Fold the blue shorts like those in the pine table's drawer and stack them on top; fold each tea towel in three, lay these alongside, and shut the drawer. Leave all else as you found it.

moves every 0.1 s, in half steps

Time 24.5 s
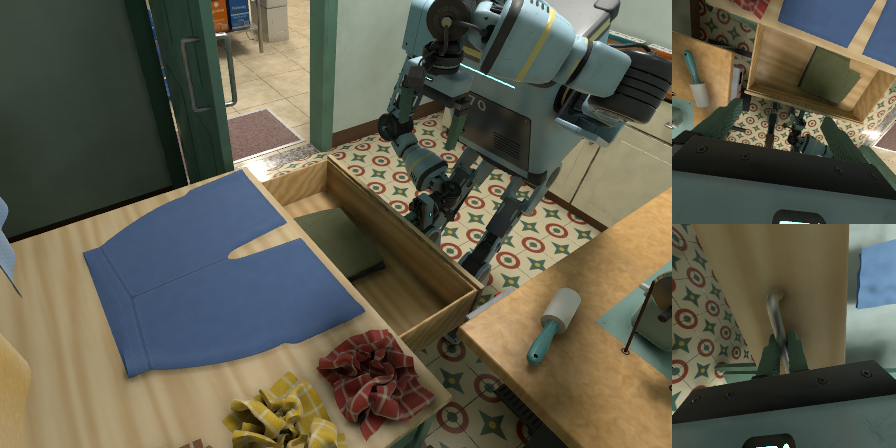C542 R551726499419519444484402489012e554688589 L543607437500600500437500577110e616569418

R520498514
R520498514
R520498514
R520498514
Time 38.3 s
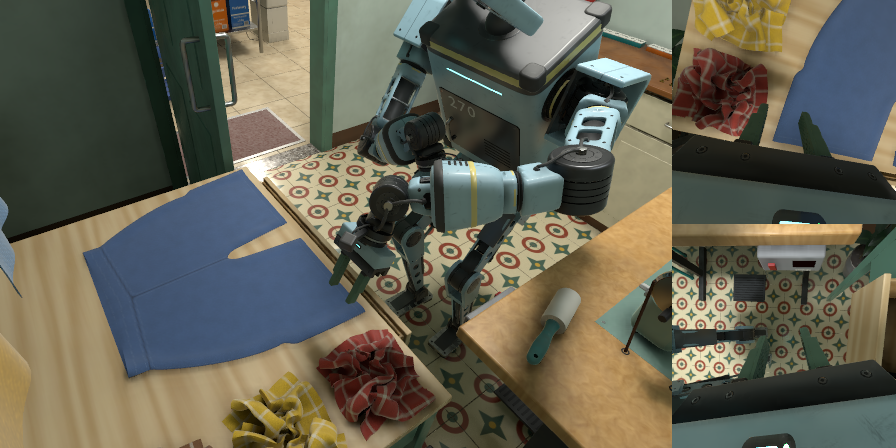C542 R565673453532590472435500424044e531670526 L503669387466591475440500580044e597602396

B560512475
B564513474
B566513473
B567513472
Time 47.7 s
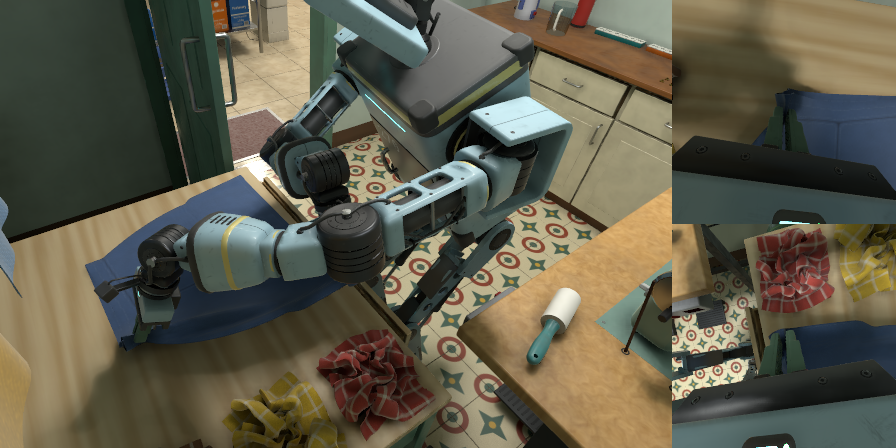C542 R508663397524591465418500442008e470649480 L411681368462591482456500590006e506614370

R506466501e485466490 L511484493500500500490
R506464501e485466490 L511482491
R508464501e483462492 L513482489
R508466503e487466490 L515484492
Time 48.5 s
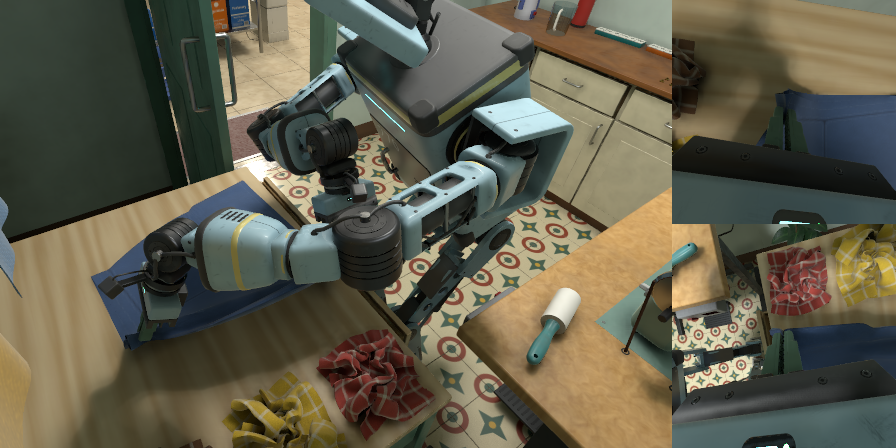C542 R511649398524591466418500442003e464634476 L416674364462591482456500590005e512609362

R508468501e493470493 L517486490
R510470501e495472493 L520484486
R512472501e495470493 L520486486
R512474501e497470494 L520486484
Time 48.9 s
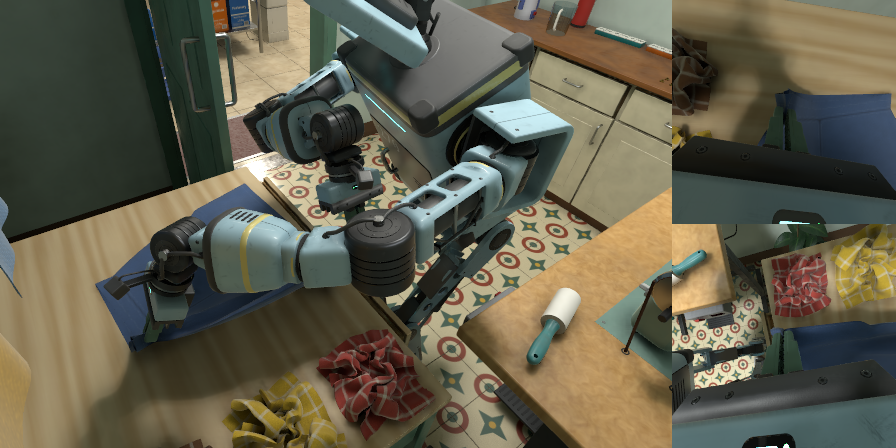C542 R513642398525591466418501442003e463627475 L421670361462591482456500590005e515606358

R512474501e499476494 L520488486
R510472499 L520486486
R510472499 L520486486
R510474501e499472494 L518486486
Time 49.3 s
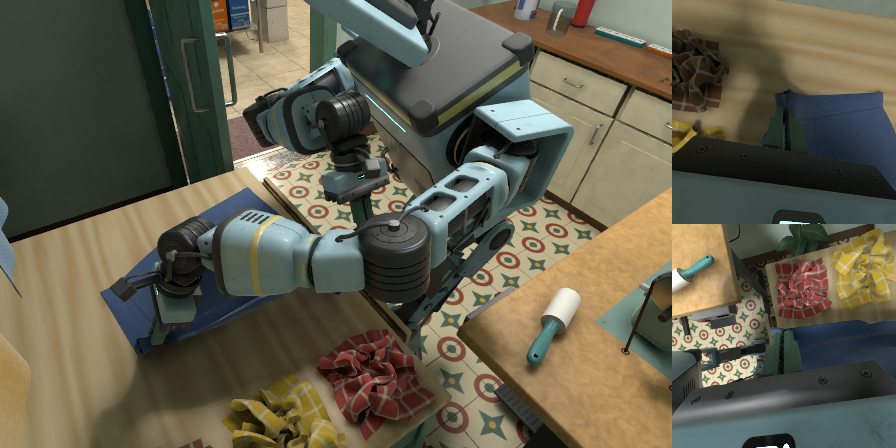C542 R515637398524591466418501442003e463622473 L424668359462591482456500590005e520605354

R508484501 L511492491
L504498496
hold
hold
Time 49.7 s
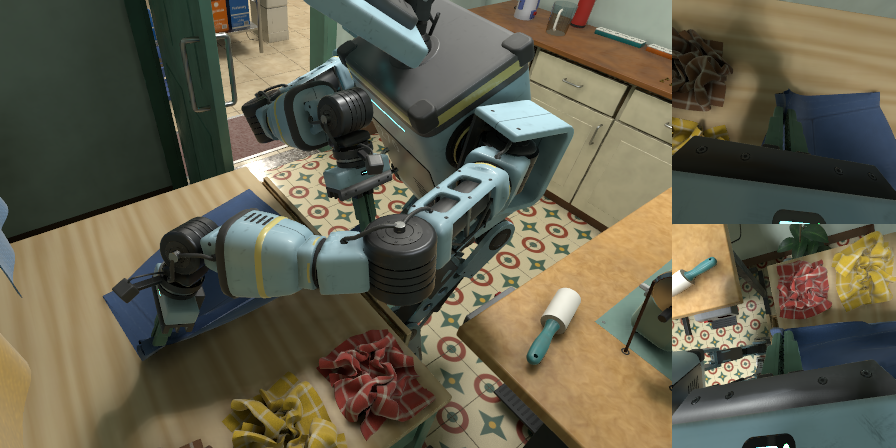C542 R516635398525591466418501443003e463620473 L426667357462591482456500590005e521604353

hold
hold
hold
hold
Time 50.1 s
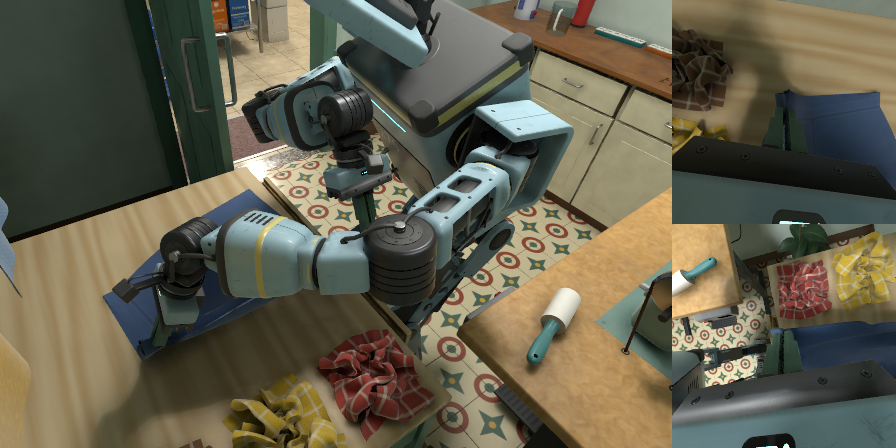C542 R516635398525591466418501443003e463620473 L426667357462591482456500590005e521604353

hold
hold
hold
hold
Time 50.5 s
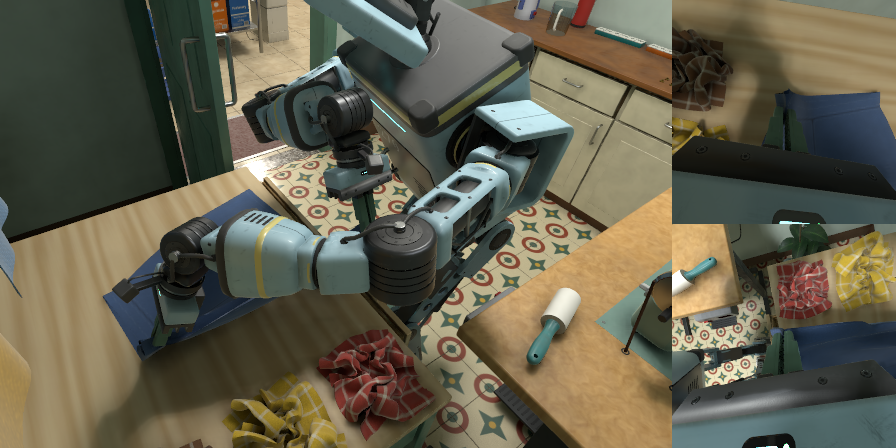C542 R516635398525591466418501443003e463620473 L426667357462591482456500590005e521604353

hold
hold
hold
hold
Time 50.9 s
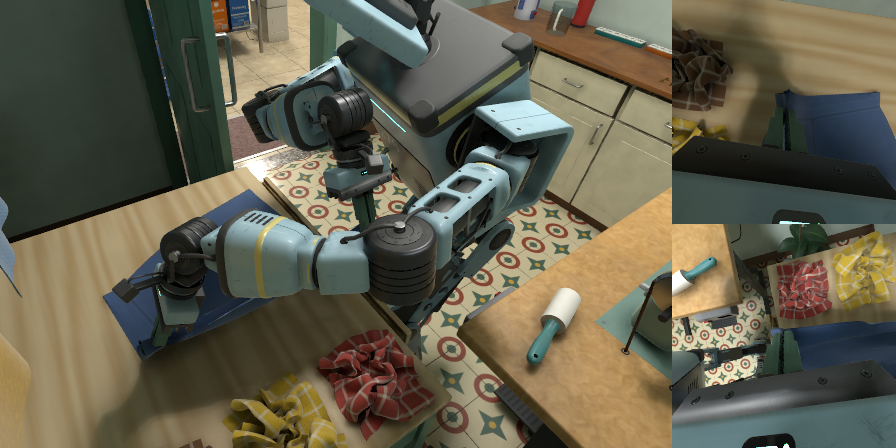C542 R516635398525591466418501443003e463620473 L426667357462591482456500590005e521604353

hold
hold
hold
hold
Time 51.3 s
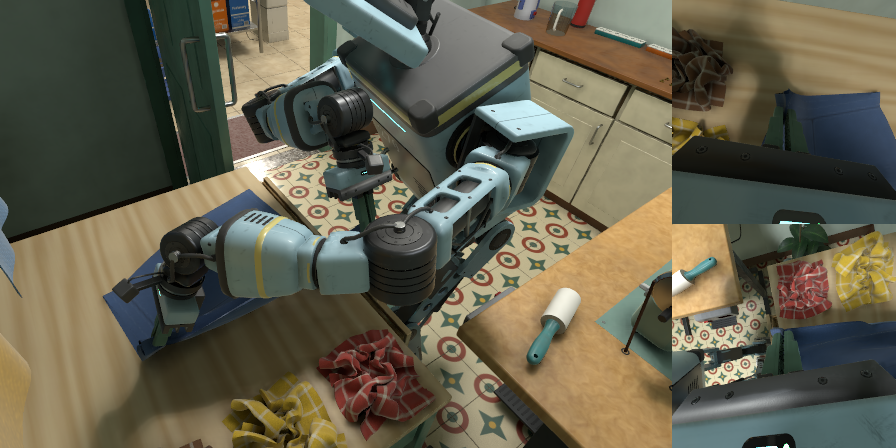C542 R516635398525591466418501443003e463620473 L426667357462591482456500590005e521604353

R488498517500498500500 L497500508
R476496531 L492500513
R469494539 L490498517
R471496539500498500500 L492498515e491490509
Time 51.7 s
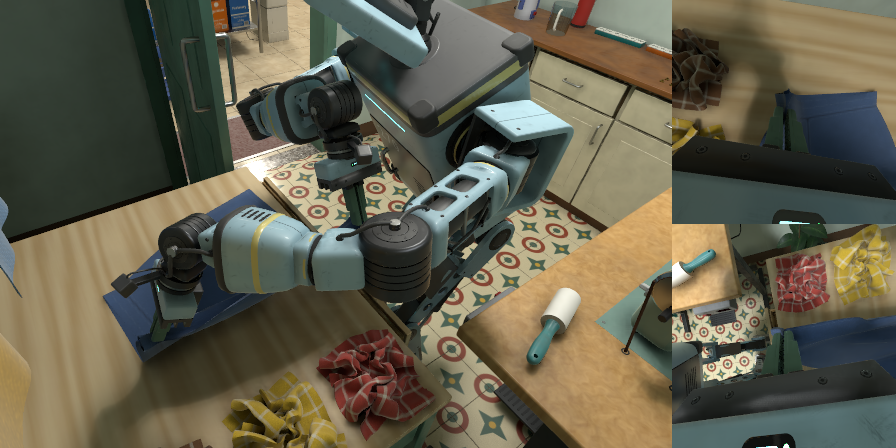C542 R511634404525591466419500442003e459621477 L425667360462591482456500590005e520604354

R472496537 L492498515500500502500e493492507
R472494537 L492498515
R471496539500498500500 L492500517500500502500
R471496539 L492500515
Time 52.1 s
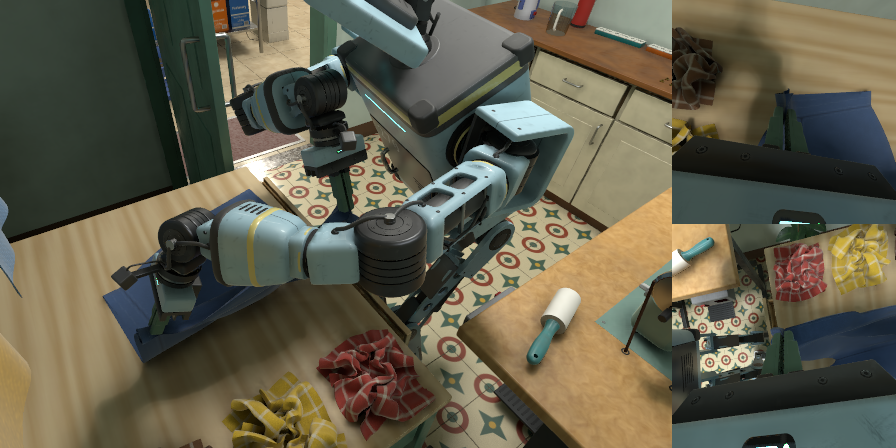C542 R505633412525591466420500441003e454622484 L423666363461590481456499590005e518603355

R472496537 L492500515
R472494537 L492498515498498502500
R472494537500498500500 L492498515
R471496539 L494500515
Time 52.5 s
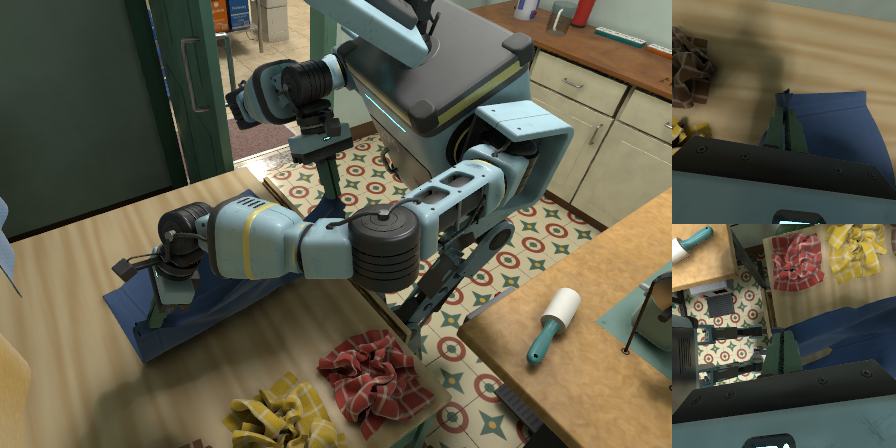C542 R499632419525590466420500440003e449624492 L421666366461590480455500589005e516603357

R471496539 L492500515
R472496537500498500500 L492500515500500502500
R474496537 L492498515
R472496537e481486544 L492500515
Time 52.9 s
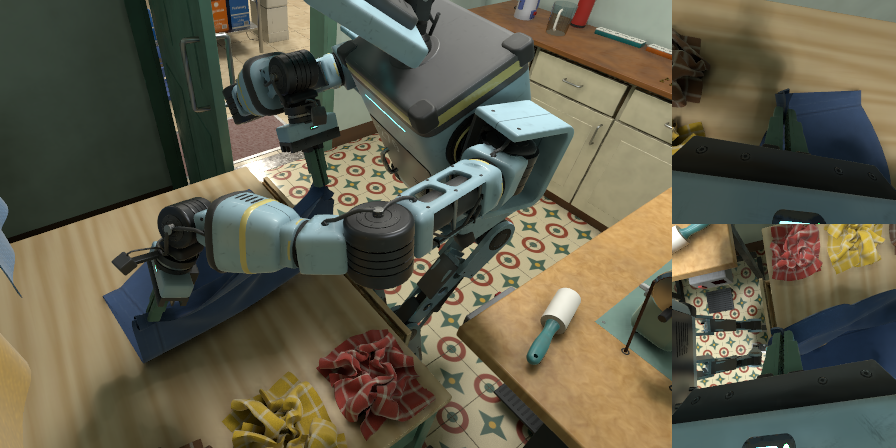C542 R493632427526590466420500439003e446625500 L420666369460589480455500589005e515603359

R470498535500498500500e475474556 L490500517500498502500
R468502535 L486502517
R470504535500498500500 L484502516498498504500
R470506533502498500500 L486502517
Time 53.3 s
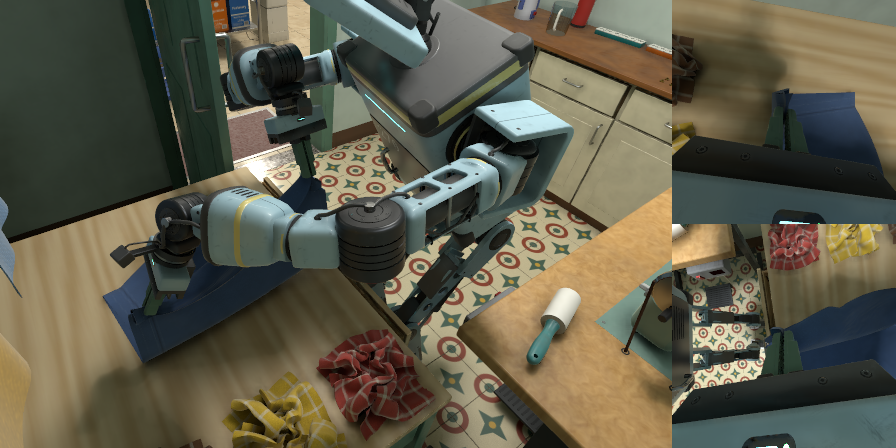C542 R486632436526590466421500438003e442623511 L417667373458588479454500589005e512604362

R468504533 L486502517498498504500
R470504533 L486502515
R470504533500498500500 L486504517500498502500
R468504533 L486502517500498504500e486496517
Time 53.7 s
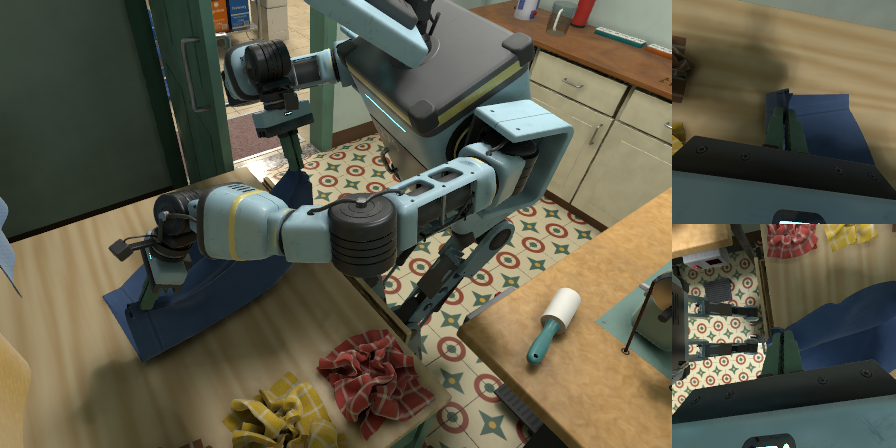C542 R479633443526590467422500438003e441625520 L414667377457587477452499588005e509605365

R468504533500498500500 L484502516498498504500
R468504533 L484500514
R468506533 L486504517498498502500
R470506533502498502500 L486504517498498504500
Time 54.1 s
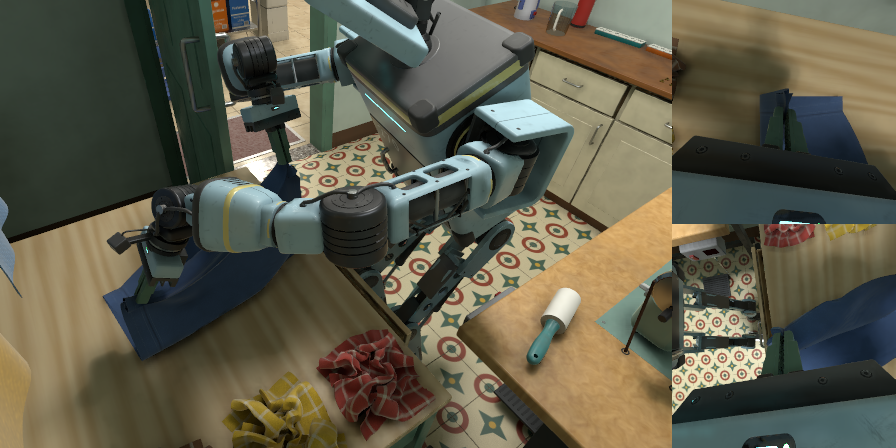C542 R472634450527590467422500437003e440626529 L410668380456586475451500587005e506605369

R472510533 L486506515
R472516531502498500500 L486508515500500504500
R472522529502498500500 L486510513500498504500
R473522527502498502500 L488510513498498504500
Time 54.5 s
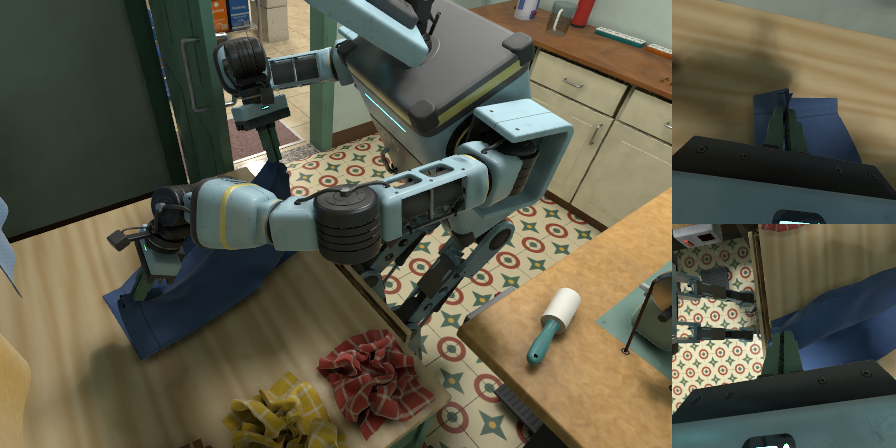C542 R466638456526591468423500436003e441628537 L407670383454585474450500587005e504606372

R472520529502498502500 L488510513
R472520529502498502500 L488512513498498502500
R472520529502498502500 L488512515500498504500
R472520529 L488510515500498504500
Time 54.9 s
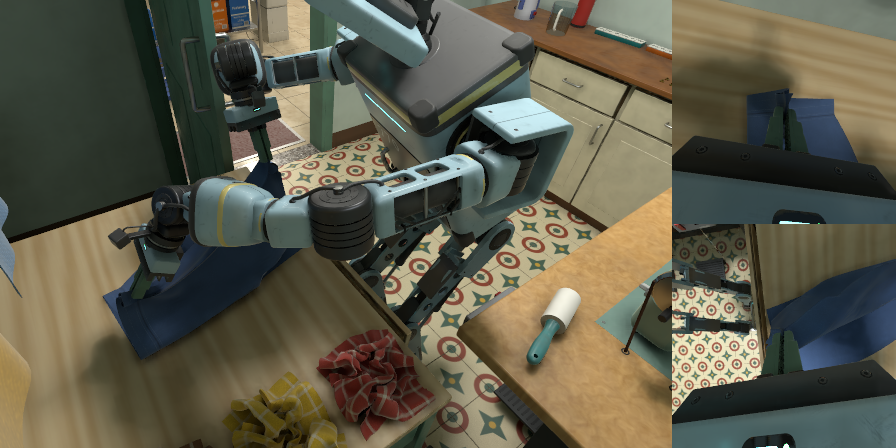C542 R460642462526592470424499435003e442630544 L405672386453584473449500586005e502608376

R472520529502498502500 L486510513
R472520529 L486510515498498502500
R472520529504498502500 L488510513498498504500
R475520527 L488510513498498504500
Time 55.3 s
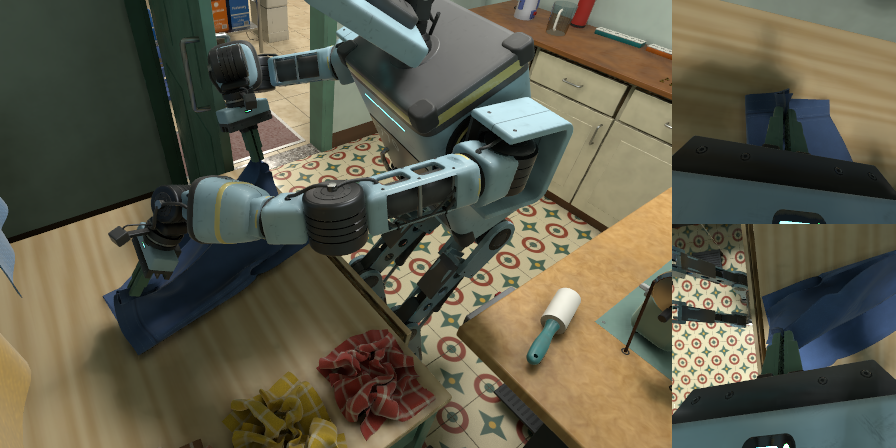C542 R454646468525593471425499434003e444631551 L402674389451582471448500586005e500610380

R484514516 L493506507
L498502504
hold
hold
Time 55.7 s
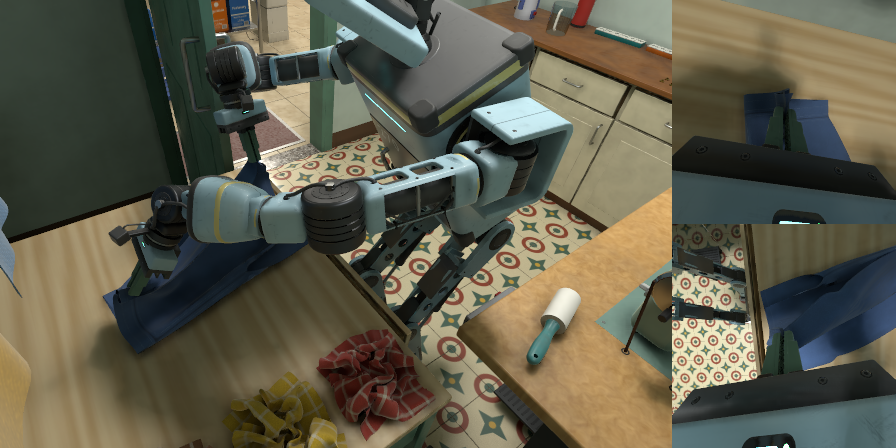C542 R453648470525593472425500434003e445632554 L402675390451582471448500586005e499611382

hold
hold
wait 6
R493512511504500502500 L496504504
R484528520507498505500 L491510507500500502500
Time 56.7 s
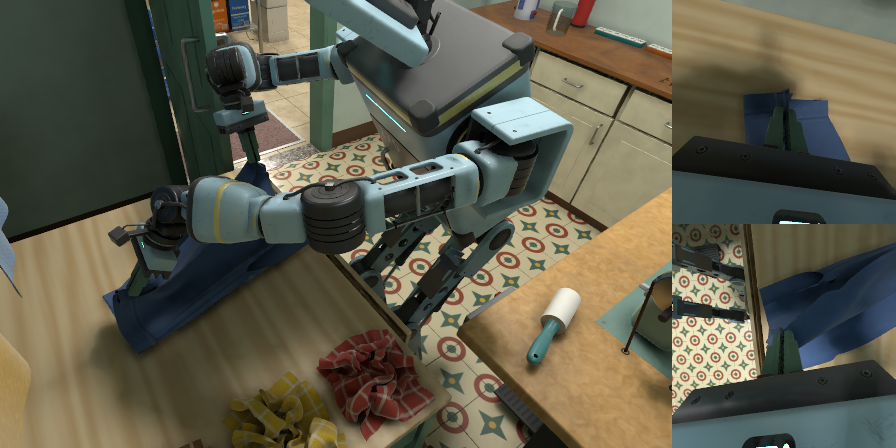C542 R452649470524593473425500434003e445632554 L401675390451582471448500586005e499611382

R481534524507498507500 L489514511498500502500
R481534524507498507500 L487514511498498504500
R481532522509500507500 L489512511
R481534522509500509500 L489512509
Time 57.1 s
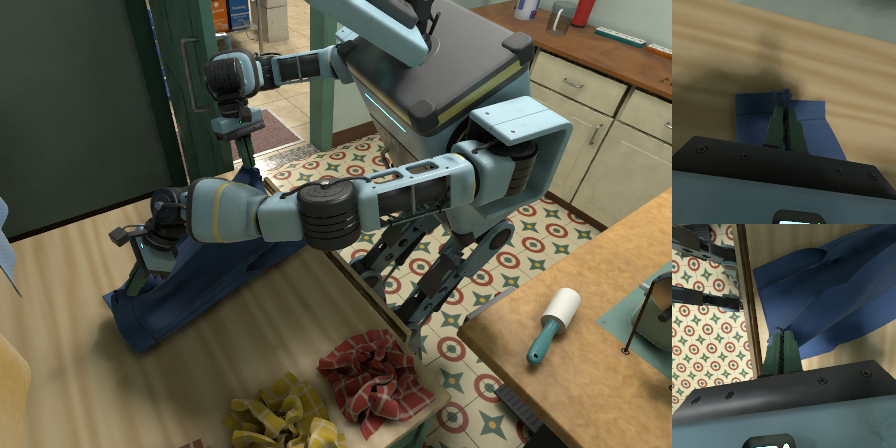C542 R448657476519596479426500433003e447633558 L399678392450581469448500585005e498614386

R481534524509498509500 L489512509498500502500
R481534524507498507500 L489514509498498504500
R481532522507498507500 L489512511
R481532522509498507500 L489512509
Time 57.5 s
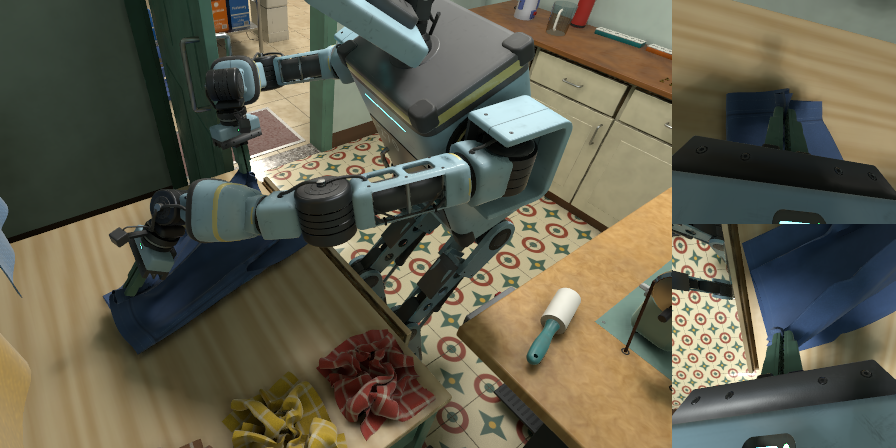C542 R444664481514598485427500432003e449634561 L396681394449580468447500585005e496617391

R481532522509498507500 L489512509498500502500
R483530522507500507500 L489512507
R490520515506500505500 L493508505498500502500
hold
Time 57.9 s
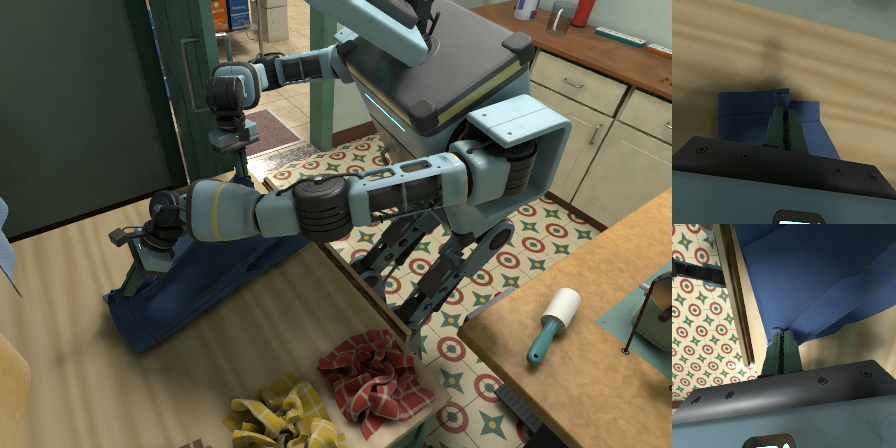C542 R441669485510599490427500431003e450635563 L394683396448579467447500585005e495619395

hold
hold
hold
R495512506 L496504502500498502500
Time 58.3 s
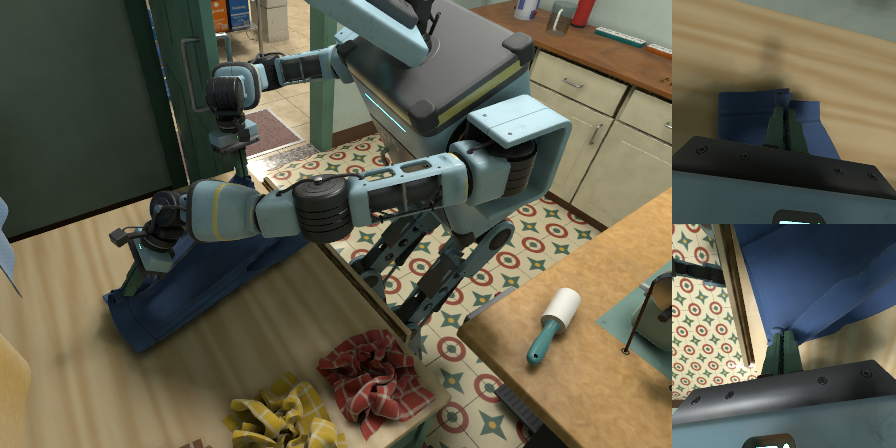C542 R441669484510599490427500431003e450635563 L394683396448579467447500585005e495619395

R493526509502500502500 L494508503
R491532511 L495510506
R491530511504500502500 L496510504
R491530511504500502500 L496510504
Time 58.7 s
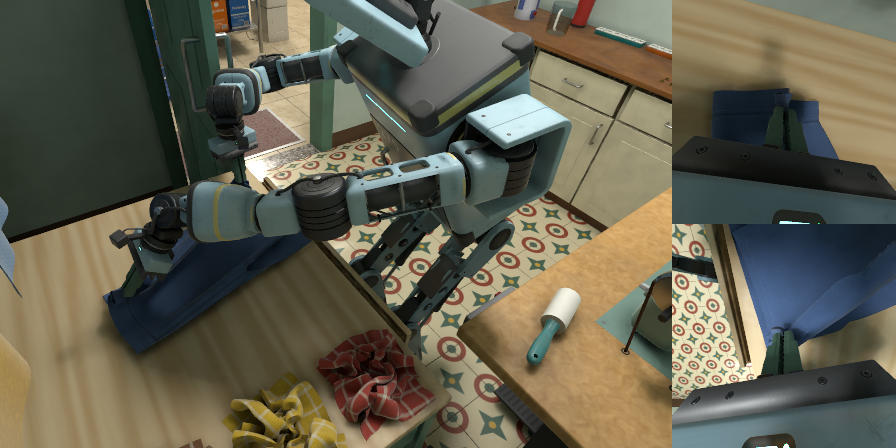C542 R439675486509599491427500431003e451636565 L393685396448578467446500584005e495621398

R493532511 L495510506500498500500
R493530511502500502500 L494508503
R491530511502500504500 L495510506498498502500
R491530511e505500509 L495510506
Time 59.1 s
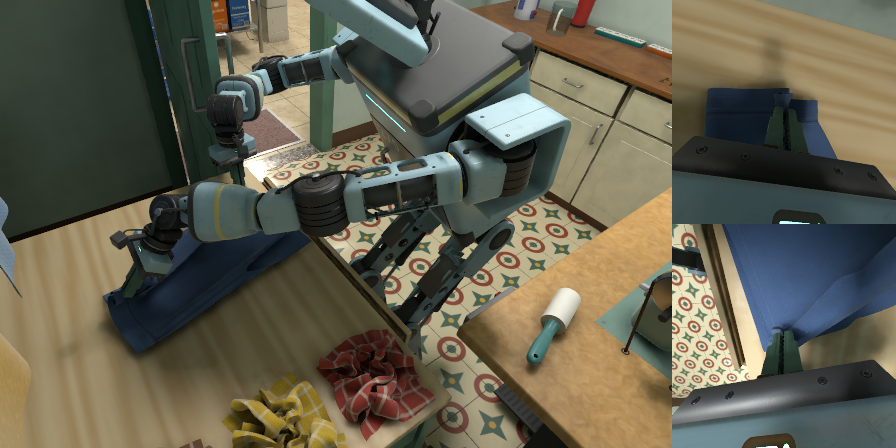C542 R437683489506600493427500431003e453638566 L392687398448578466445500584005e494623403

R491532511504500502500 L496510504
R491530511 L494510503
R493528511502500502500 L494510503500498502500
R495518507
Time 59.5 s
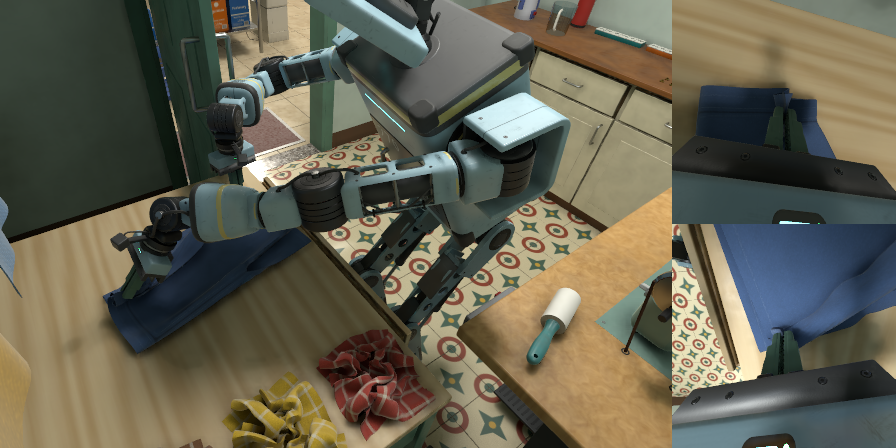C542 R435688491505600494427500431003e454639568 L391689399447578465445500583005e494625409

hold
hold
hold
hold
R507476493 L502492496500500498500
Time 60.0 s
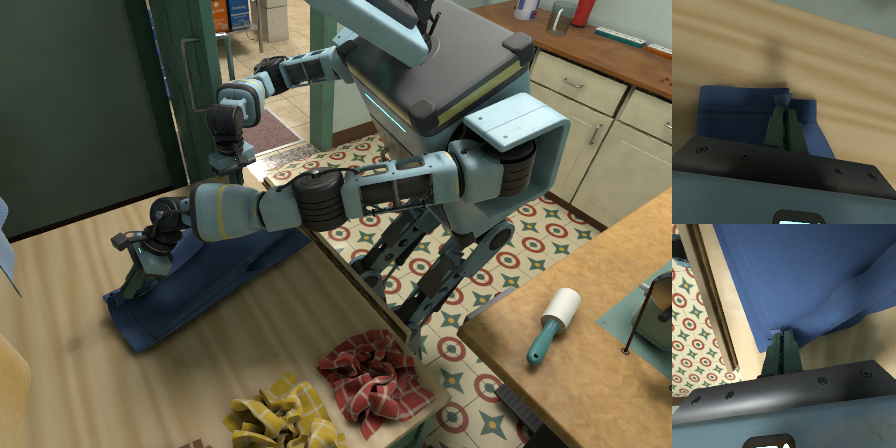C542 R435689491505600494427499431003e454639568 L391689399447577465445500583005e494626410

R514452483500500498500 L507482491
R519442478 L510478487502502498500
R521444478498500498500 L512480487502502496500
R520446480498502498500 L509480489e502474466
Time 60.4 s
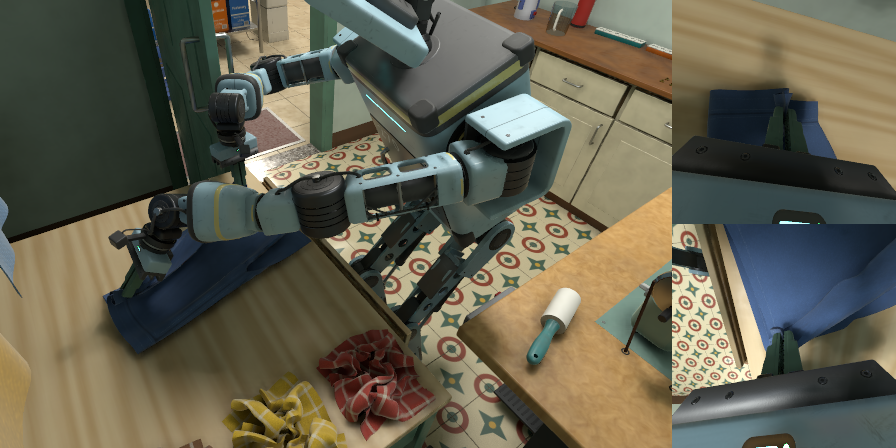C542 R439678487505600494427500432003e451637565 L393685397448579467445500584005e494622401

R518444480498502498500 L509480491500502498500
R519444478498500498500 L509480489500502498500
R519444478e480468480 L511478489502502496500
R518446480498500496500e480458486 L511480489
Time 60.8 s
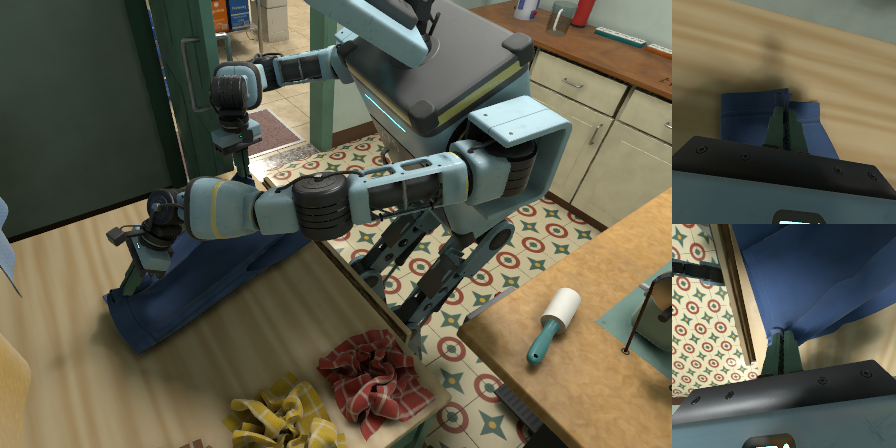C542 R443666483506599492427500432003e448633560 L395681395449580468446500584005e495617394

R518444480e480454486 L509478491502502498500
R518446480e480454482 L509480491502502498500
R518444480500500498500e482452484 L509478489500502496500
R518444480498500498500e484452482 L509480489
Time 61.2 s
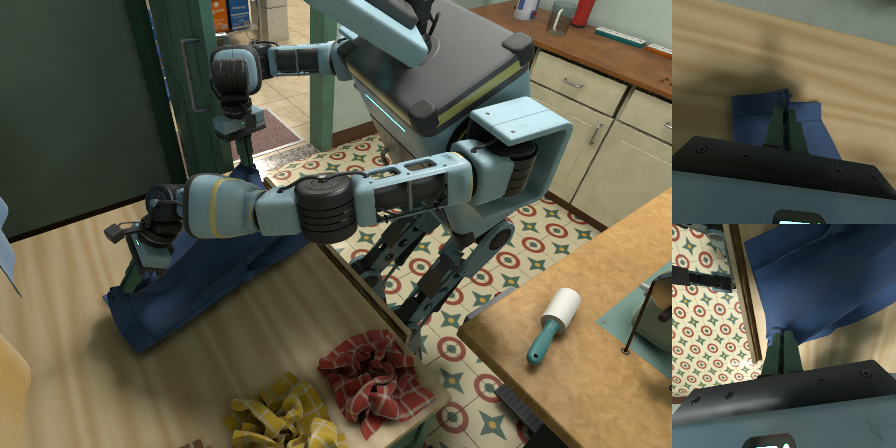C542 R447655478508599491426500432003e444623556 L397676393451581469448500585005e496613389

R521446478498500498500e486462478 L509480489500500498500
R528454471496502496500e487478470 L512484485502502498500
R532462463495502493500e488486464 L514484482502502498500
R537466460495502493500 L519488478502502496500
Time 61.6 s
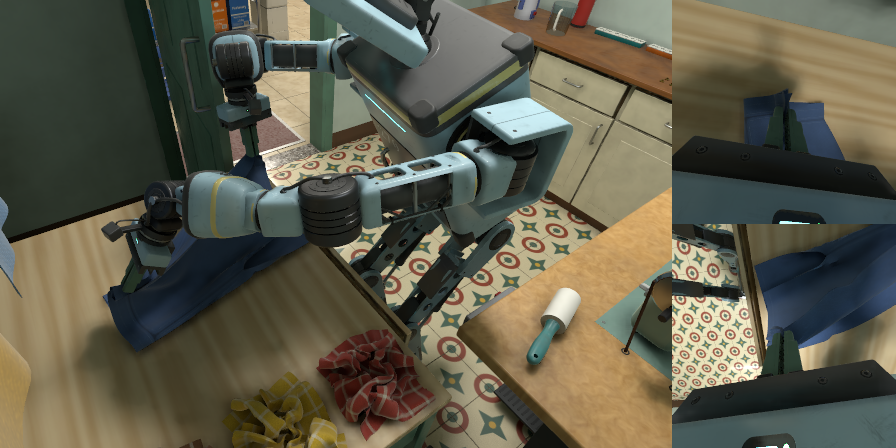C542 R451646473510599489426500433003e441617550 L399673390451582471448500586005e498610384

R537466460494502495500 L518486480
R537466460494500495500 L518486480500502498500
R537468462495500493500 L518486480500502498500
R537468462494502495500 L519486478502500496500
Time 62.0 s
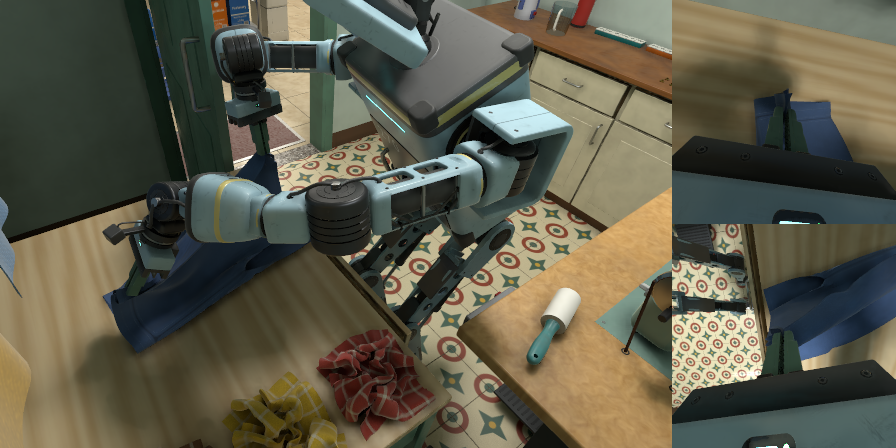C542 R459638464514598485425501434003e439614541 L403670386453583472450500586005e501608377

R537466460493502495500 L518486480502500496500
R537466460493502495500 L518486480500502496500
R537468460495502493500 L518486480500502498500
R537468460495500493500 L516486480502502498500
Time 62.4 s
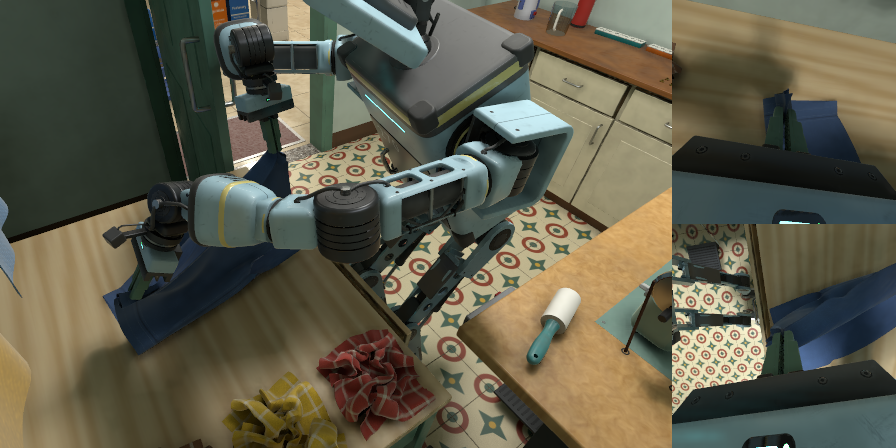C542 R468631455518596480424500435003e438612532 L408667381455585473450501587005e505606372

R539468460494500495500 L516488480502502498500
R539480460494502495500 L518494480
R539494458 L518498480500502498500e512490481
R539502456496502496500 L518502480
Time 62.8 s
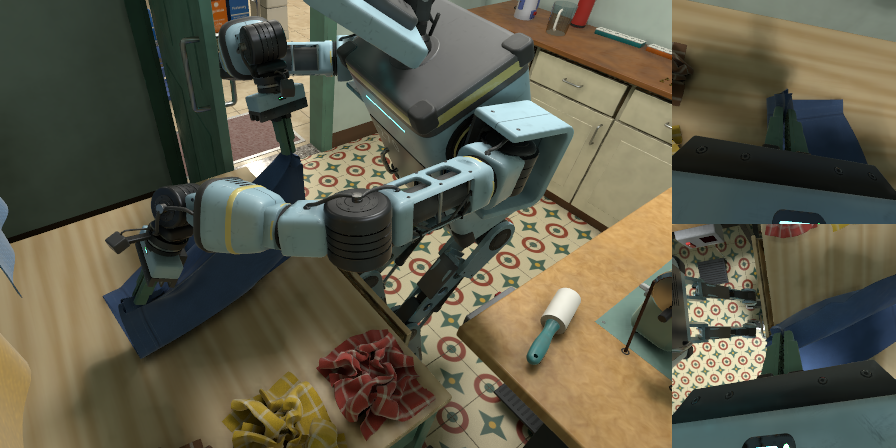C542 R476626446521595476423501436003e438609522 L412665377455586475451500587005e508604367

R539502456 L518502482502500498500
R539502458496500498500 L518504480502500496500
R539500458494500497500 L516500480
R539502458494502495500 L518500480500502498500
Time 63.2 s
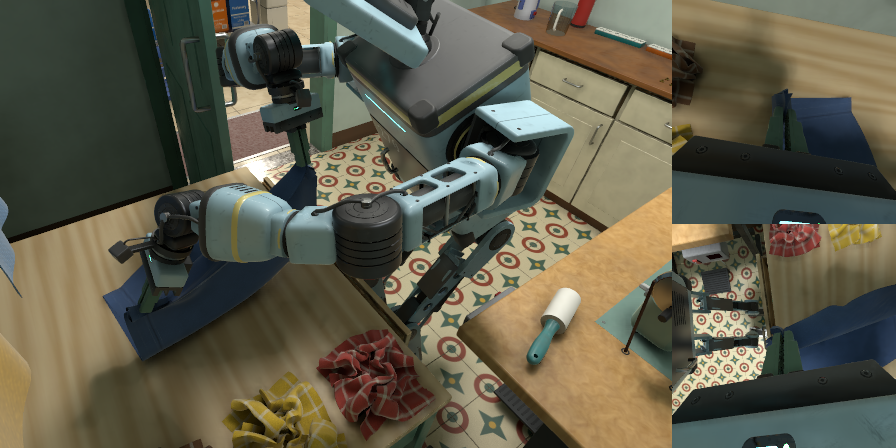C542 R485627437523594473423500436003e440609512 L416665373457587476452500588005e511603363

R539502458496502496500 L518500482
R539502458496502498500e511492461 L518502480500502498500
R539500456496500498500 L516502480
R539500456496500498500 L516502480502502498500
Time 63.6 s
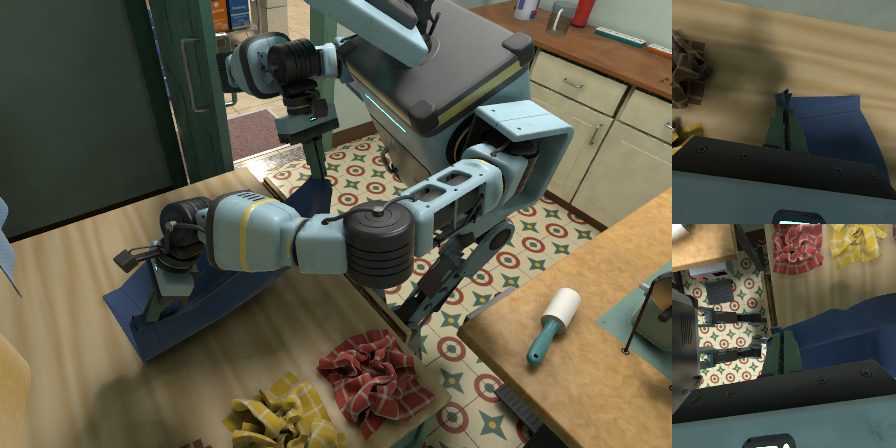C542 R493627428524592471422501437003e443608503 L420666368458588477453501588005e515603359

R539502458496502498500 L518502482
R541502458496502496500 L518502480500502498500
R539500460496502496500 L516500482500502498500
R523500476 L510500487
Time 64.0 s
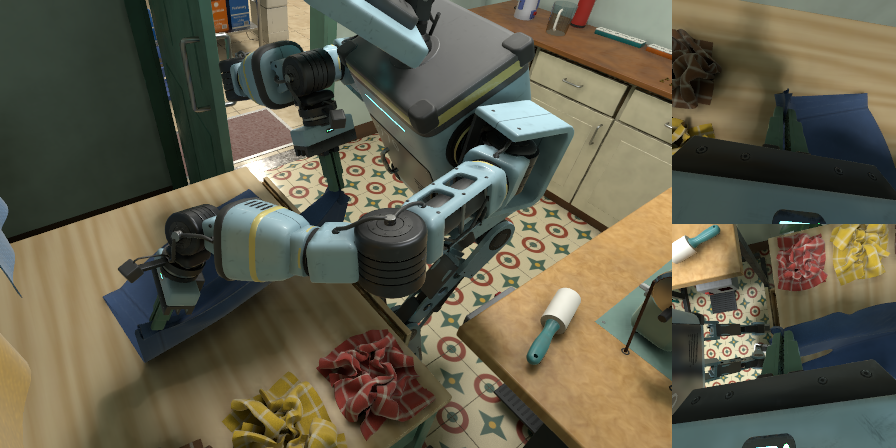C542 R502628419526591468422501438003e447608494 L423666364459588478454500589005e519603355

R507500491498500500500 L504500496
hold
hold
hold
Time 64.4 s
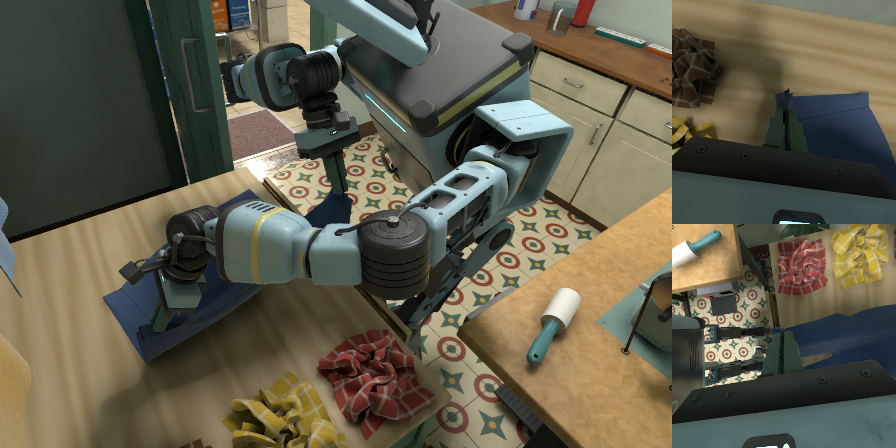C542 R502628417526591467421501438003e447608493 L424666364459589478454500589005e519603354

hold
hold
hold
hold
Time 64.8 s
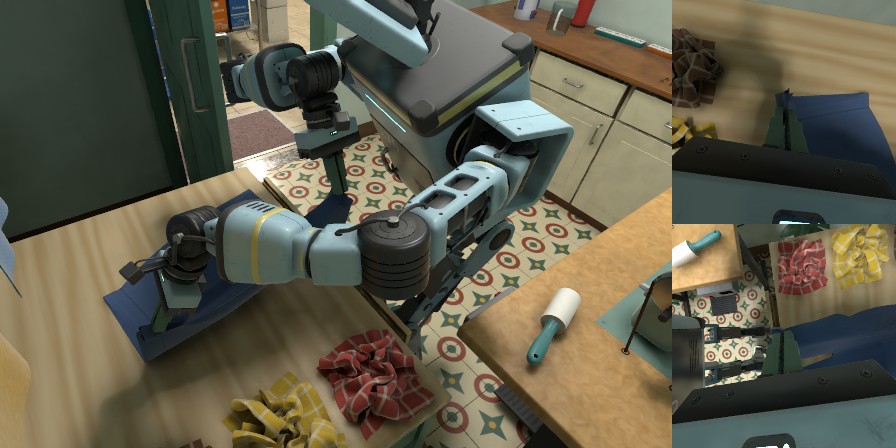C542 R502628417526591468422501438003e447608493 L424666364459589478454500589005e519603354

hold
hold
hold
hold
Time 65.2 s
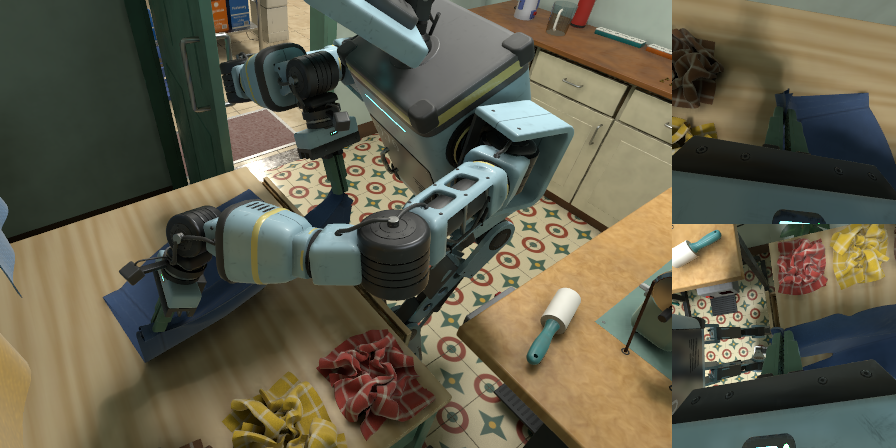C542 R502628417526591468422501438003e447608493 L424666364459588478454500589005e519603354

hold
hold
hold
hold
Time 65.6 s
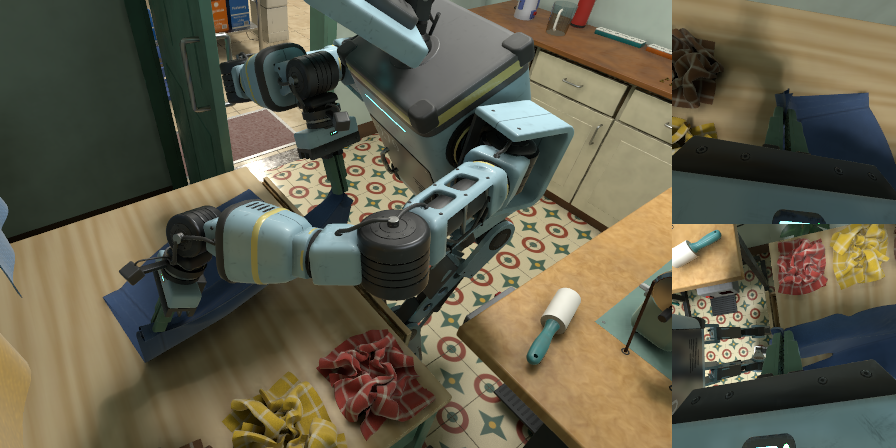C542 R502628417526591468422501438003e447608493 L424666364459588478454500589005e519603354

hold
hold
hold
hold
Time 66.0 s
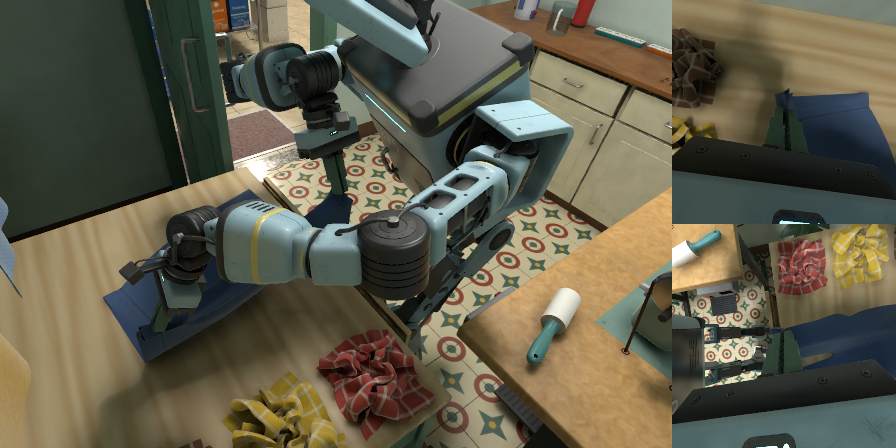C542 R502628417526591468422501438003e447608493 L424666364459589478454500589005e519603354

hold
hold
hold
hold
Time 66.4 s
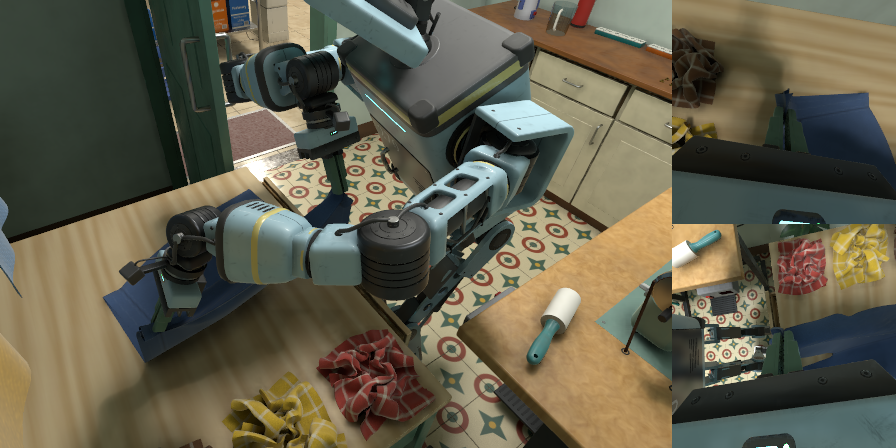C542 R502628417526591468422501438003e447608493 L424666364459589478454500589005e519603354

hold
hold
hold
hold
